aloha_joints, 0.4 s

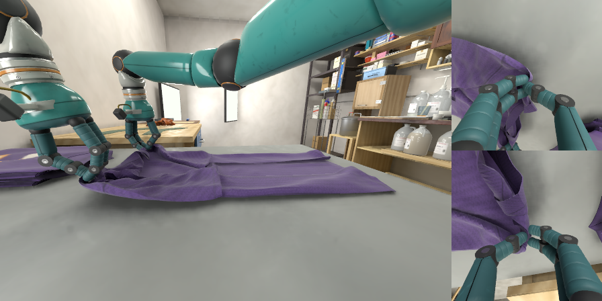R joints 102 45 -56 55 69 -94 -9, 689 -233 53, 11 -11 -99, 78 62 2, 0, tips 0 -8 142, 12 10 144, -12 8 144. L joints 122 33 -89 79 -71 70 126, 517 -76 56, -6 -20 -98, 53 82 -20, 0, tips 0 2 141, 12 -6 144, -12 -2 144. Torso joints 385. Base. Head -46 14. Camera 161 -67 160, 68 -70 -24, -72 -70 0
[2.136, 0.574, -1.555, 1.381, -1.244, 1.214, 2.206, 0.00, 0.000, 0.002, 0.141, 0.012, -0.006, 0.144, -0.012, -0.002, 0.144, 1.779, 0.778, -0.985, 0.954, 1.207, -1.649, -0.156, 0.00, 0.000, -0.008, 0.142, 0.012, 0.010, 0.144, -0.012, 0.008, 0.144, 0.385, 0.000, 0.000, 0.000, -0.801, 0.243]

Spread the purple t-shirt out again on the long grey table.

[2.102, 0.586, -1.568, 1.358, -1.256, 1.201, 2.175, 0.00, 0.000, -0.020, 0.126, 0.012, 0.014, 0.133, -0.012, 0.015, 0.133, 1.776, 0.721, -0.998, 0.889, 1.170, -1.599, -0.136, 0.00, 0.000, 0.017, 0.127, 0.012, -0.011, 0.134, -0.012, -0.011, 0.134, 0.385, 0.000, 0.000, 0.000, -0.801, 0.243]
